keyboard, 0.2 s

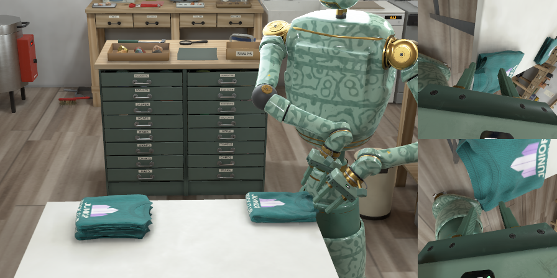R 366 958 1889, -40 91 0, -91 -40 0, 48. L 383 961 1750, -66 75 -1, -75 -66 -1, 48. Base. Camera 1803, 0 38 92, 100 -1 0

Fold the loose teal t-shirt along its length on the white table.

R> d1 r9 l3 z2 L> d1 r9 l1 z2
